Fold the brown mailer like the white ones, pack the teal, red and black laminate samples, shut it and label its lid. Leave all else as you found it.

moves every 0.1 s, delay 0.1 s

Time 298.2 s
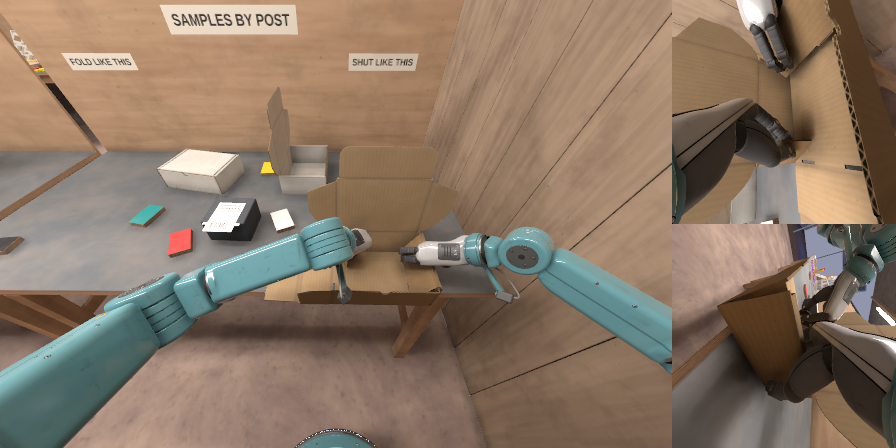C544 R551615336494582557400491503039t516522624i521578625m505575625e621577253 L505612337472589536420499440000t514460624i521450625m507447625e431584288 E500545

Rt500504500i500493500m500496500
Rt500505499i500493499m500496500
Rt500507499i500492499m500495500 Lt506467483i498520490m498513493
Rt500507499i500492499m500495500
Rt500507499i499492499m500495499
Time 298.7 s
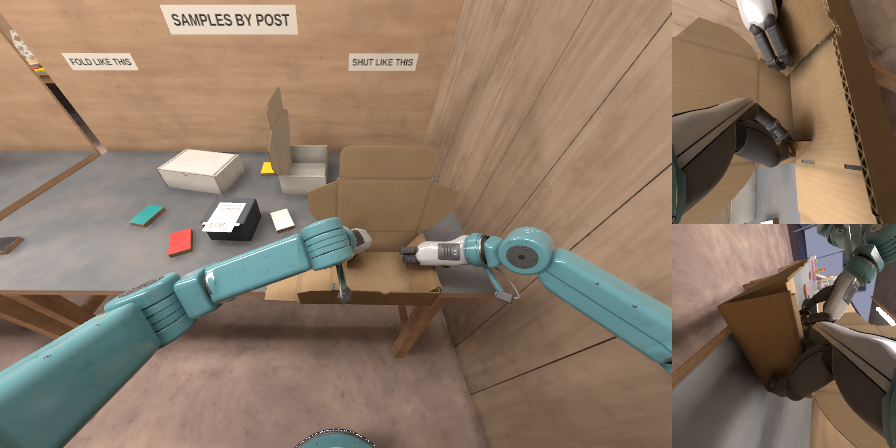C544 R551615336494582557400491503028t516528623i521572625m505570625e621577253 L505612337472589536420499440000t513460624i521450625m503447625e431584288 E500545

Rt500508499i499492499m500495499
Rt501509498i499492499m500494499
Rt501510498i500492499m500494499
Rt501511497i500492498m500494499 Lm504513492
Rt501512496i500492498m500494498
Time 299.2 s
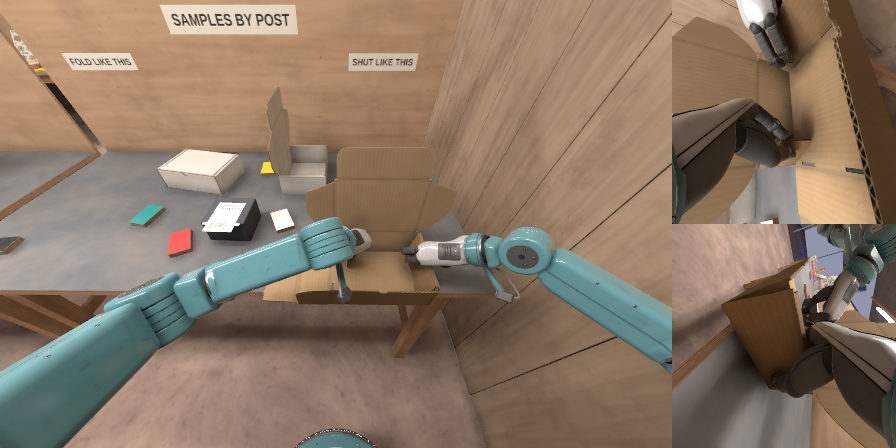C544 R552615336494582557400491503015t516534623i521564624m505564624e621577253 L505612337472589536420499440000t514461624i522450625m501448625e431584288 E500545

Rt501512496i500492498m500494498
Rt501512496i500493498m500494498
Rt502513496i500492498m500493498
Rt502514495 Lt504467483i497521489m504513492
Rt502516494i499491497m500493497
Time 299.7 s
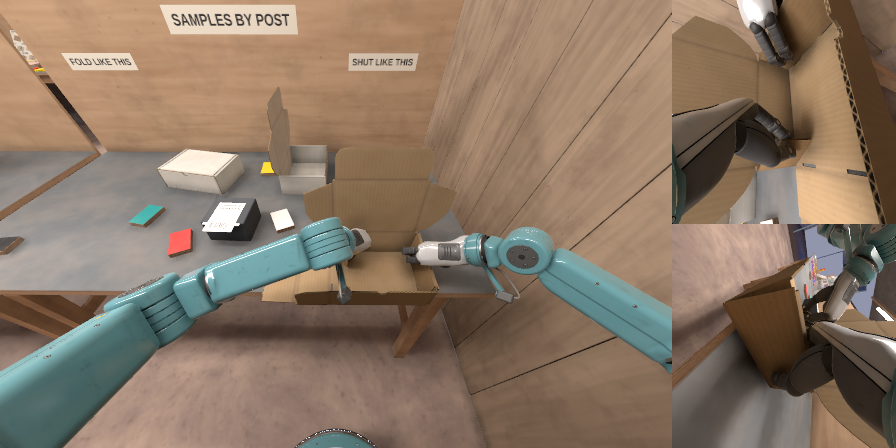C544 R552615336494582557400491503010t516537622i521561624m505561624e621577253 L505612337472589536420499440000t514461624i522450625m501449624e431584288 E500545

Rt502518494i499490497m500492498
Rt502518493m500491497
Rt503519492i500489496
Rt503521491i500487496m500489496
Rt503522491
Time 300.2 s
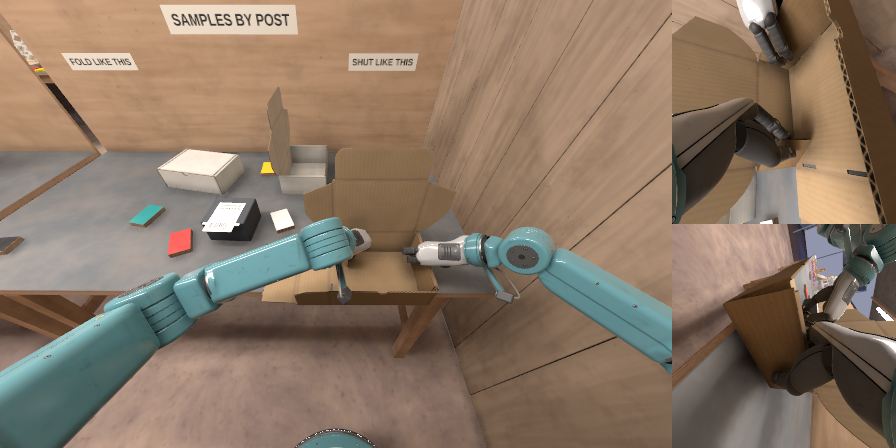C544 R551615336494582557400491503008t516537622i521560624m504561625e621577253 L505612337472589536420499440000t514461624i521450625m501449624e431584288 E500545

R500500500504500497500t503523490i499487495
R499501499509500493500t503521492i499489496 Lt504467483m504514491
R498503498513500491500t502519493i499490496m500491496
R498504497514500490500t501511496i500495498m500494497
R499507498512500491500t501510497i500497499m500495498
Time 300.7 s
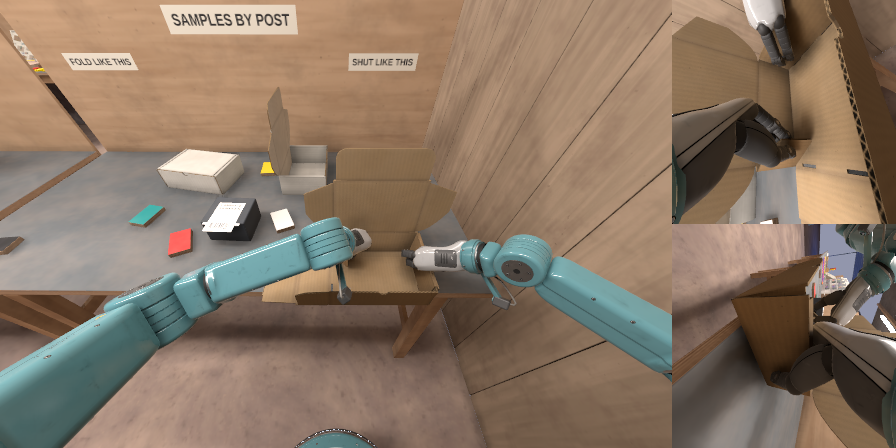C544 R551615336502573568400501502007t516537623i521559624m504559625e621578251 L505612337472589536420499440000t514461624i521450625m503449624e431584288 E500545

R499510499509500494500t501513496i500496499 Lm502513492
R500513499505500497500t501515495i500494499
R500515499t502517494i500494498m501495498
R501519499t502516494i500492497 Lt503467483m501512493
R502522499
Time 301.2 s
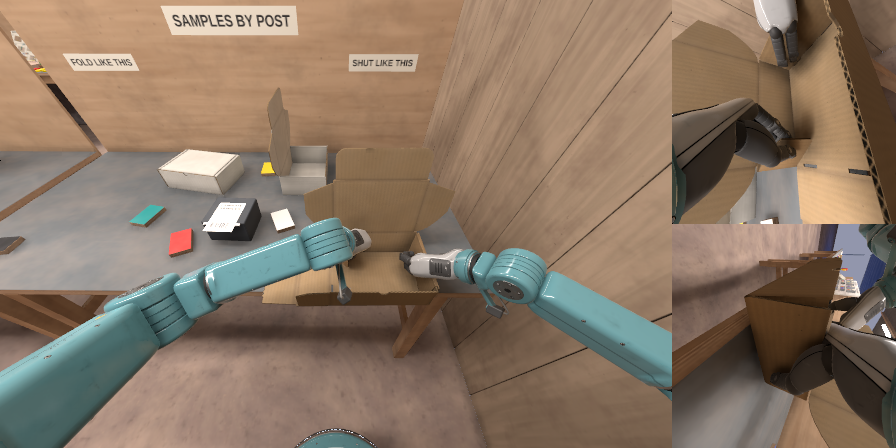C544 R551616336507565576400508503008t515535624i521559624m504558625e620580249 L505612337472589536420499440000t514461624i521449625m505449624e431584288 E500545

R502523499t502515494
Lm503515491
hold
hold
R503520500 Lm501512493
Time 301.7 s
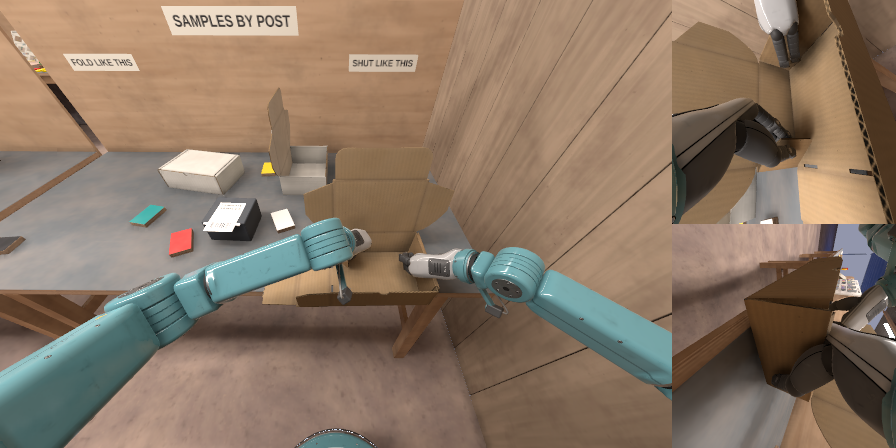C544 R551617336508566574400508503008t512534623i521558624m504557624e620581250 L505612337472589536420499440000t514461624i521449625m505449624e431584288 E500545

R503516500t505525490i499488495m500494497 Lm500511493
R503511500t506530487i499484493m500492496
R503507501503499501500t507531486i499483493m500491496 Lm503514490
R503503501502499503500 Lt502467483m502513492
R503501501499500507500
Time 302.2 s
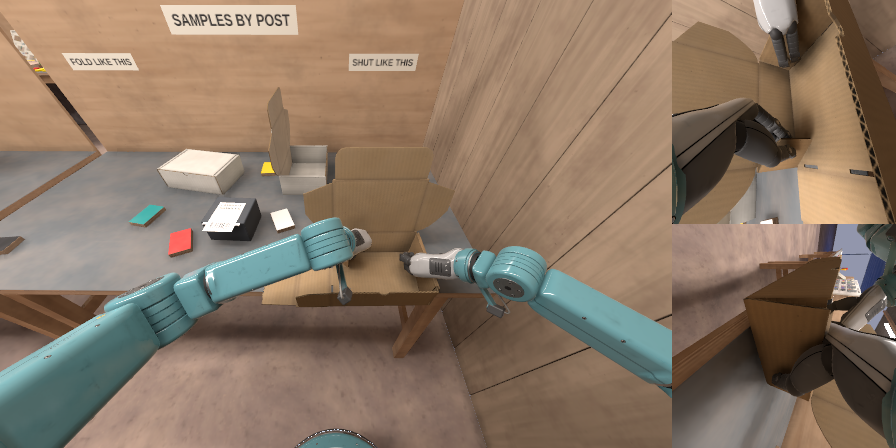C544 R551616336507567574400507503007t513536623i521557624m504557624e620580250 L505612337472589536420499440000t514461624i521449625m504449624e431584288 E500545

R503498501497499511500t506530486m501491496
R502498501499499509500 Li498522488m502514491
Rt506530486i498484493m501489495
Rt505527488i498485494m500489495
Rt504520492i499490496m499491496 Li499521489m500510494
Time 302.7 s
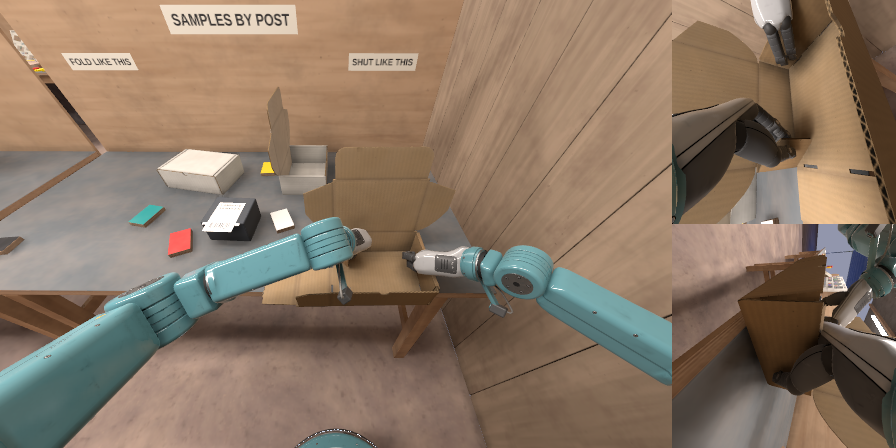C544 R552616336501570571400497504003t513538623i520556624m505557625e622578249 L505612337472589536420499440000t514461624i520449625m506449624e431584288 E500545

Rt505520492
Rm500492496 Li499521489m499509495
hold
Lm500511494
hold
hold
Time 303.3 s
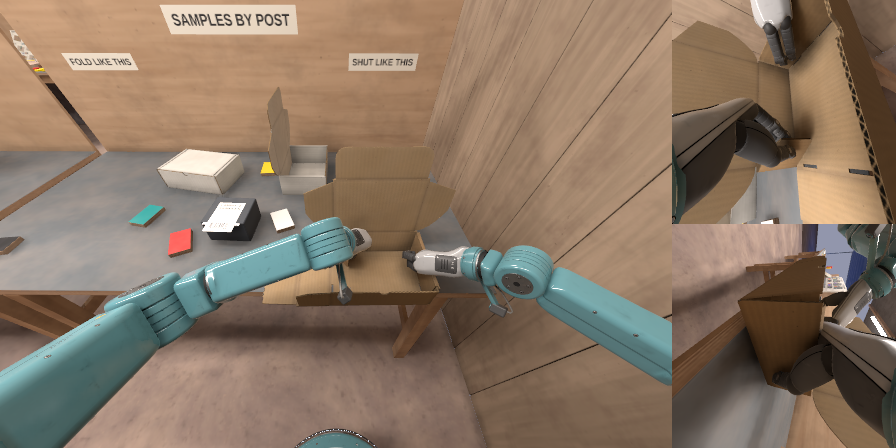C544 R552616336500570571400497504004t513537623i521556624m504557625e622578249 L505612337472589536420499440000t514461624i520449625m506449624e431584288 E500545

R499500499 Lm499509495
R499499498 Lm498508496
hold
Lm499509495
Lm500511493
hold
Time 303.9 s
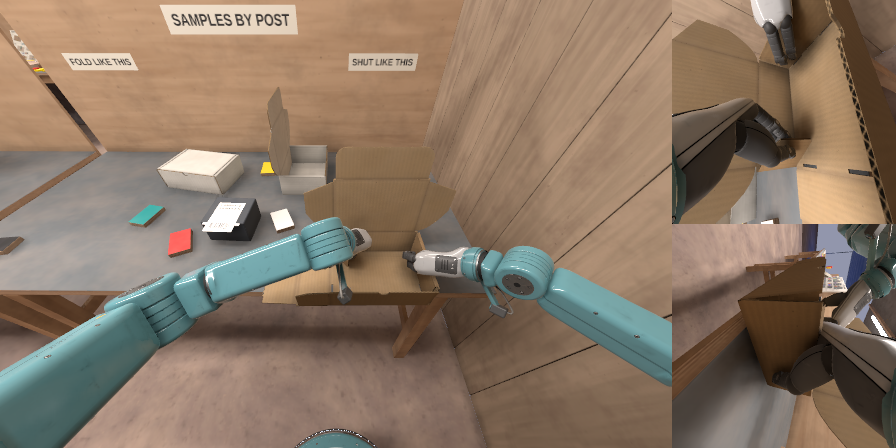C544 R551616336500570571400497504004t513537623i521555624m504557625e622578248 L505612337472589536420499440000t513461624i520449625m505448625e431584288 E500545

R499500499501499498500t503518494i500492497m500493497 Lm499510494
R498501498503499492500t503516494i500494497m500494497 Lm498508496
R498503499505499490500t503514496i500495498
R498507499505499493500t503515494i499493497 Lm499511494
R499511499504499497500t502516494
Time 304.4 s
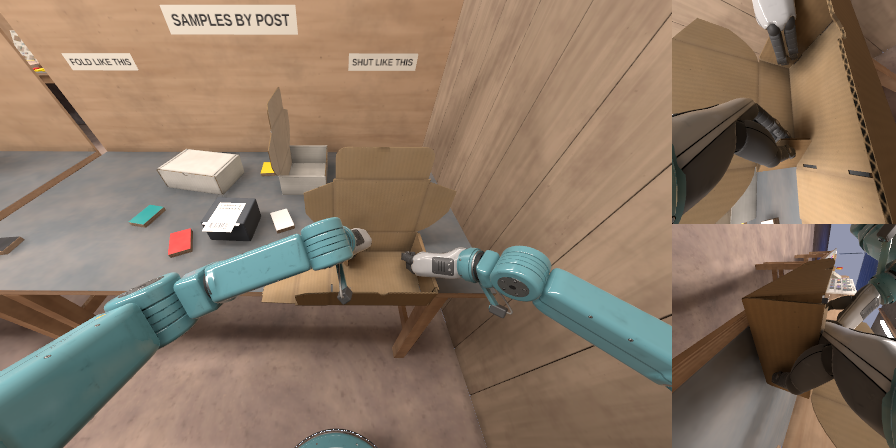C544 R551616335506567574400506503005t514537623i521556624m504556625e621579249 L505612337472589536420499440000t513461624i520449625m505448624e431584288 E500545

R500514499t502518493i499492497 Lt504467483m501513492
R501516499t503518493m500495498 Lm504516489
R501519500t504518494
R501519499t504517494 Lt504467483m503515491
R502519499m501496498 Lm502513492
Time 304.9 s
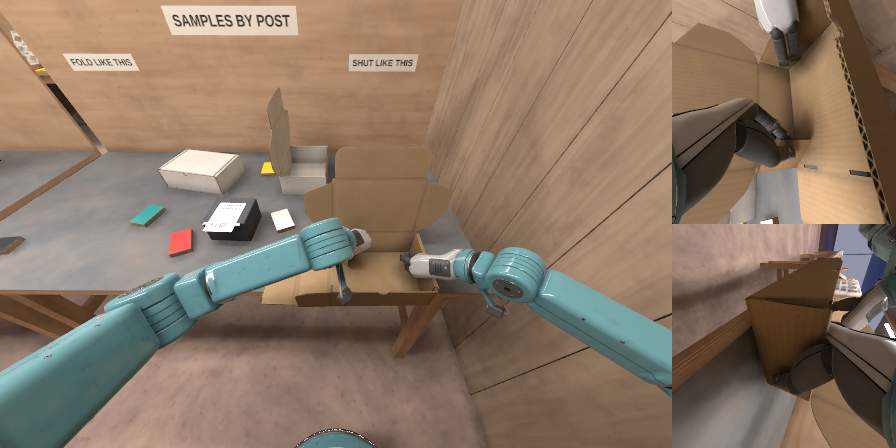C544 R551617336508567574400508503005t512536623i520556624m504556624e620580250 L505612337472589536420499440000t513461624i520449625m503449624e431584288 E500545

hold
hold
R502516500t506526489i500488495m500493497 Lt501482493i500511495m502507496
R502513500t507531486i500484493m500491496 Lt500499500i500501500m501500500
Rt507532485i499483492m500490495 L500499502t500501500i500499500m501499500
